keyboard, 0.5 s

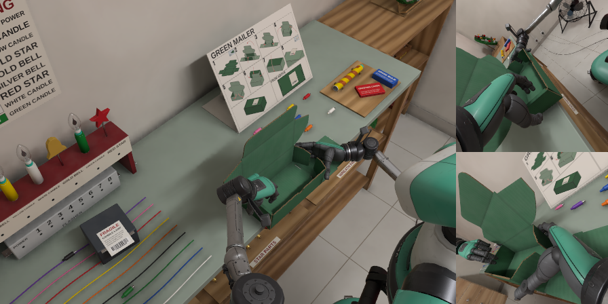R 243 1090 864, -70 8 -71, -71 2 70, 96, tips 15 -29 113, 21 122 114, 4 123 114, -12 124 111, -28 119 90. L 89 1060 696, -6 99 14, -77 5 -64, 56, tips 15 -12 124, 23 -82 125, 6 -83 125, -10 -41 68, -22 -39 58. Base. Camera 1142, 0 76 64, 100 0 0

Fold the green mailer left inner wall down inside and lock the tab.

R> thumb -1 0 0 little 0 1 0 L> d40 f6 w44 k7 q6 l3 x1 ring 0 1 -1
